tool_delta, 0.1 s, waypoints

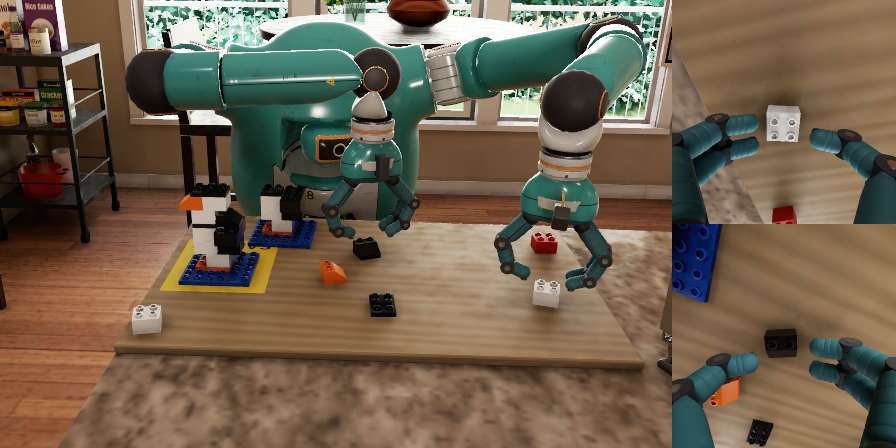R 51 396 927, -1 100 0, 93 1 36, 43, tips 0 -31 129, 12 29 130, -12 30 131. L 274 399 787, 0 100 1, -95 -1 32, 43, tips 0 31 130, 12 -29 131, -12 -29 131. Base. Camera 438, 0 38 93, 100 -1 0

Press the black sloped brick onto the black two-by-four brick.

R501496516500500501488t500508500i500493500m500492500 L501500501500500500501t500500500i500500500m500500500 B500500500
